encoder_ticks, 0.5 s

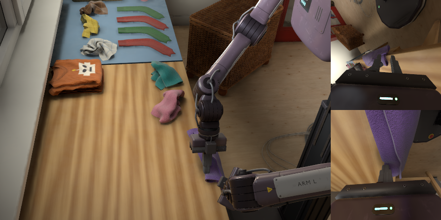R joints 19 10 -55 69 -43 -43 4, 378 68 780, 4 34 -94, -100 0 -4, 0. L joints 11 44 -40 77 -66 0 55, 334 175 814, -14 -63 -76, 53 60 -59, 27. Torso joints 887. Base. Camera 645 842 1717, -12 -75 -65, -99 13 3
2265,2157,1425,2829,1554,1558,2090,0,2173,2544,1597,2929,1298,2045,2670,27,887,0,0,2048

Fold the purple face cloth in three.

2265,2156,1423,2824,1555,1559,2088,0,2217,2548,1527,2983,1307,1954,2531,24,887,0,0,2048
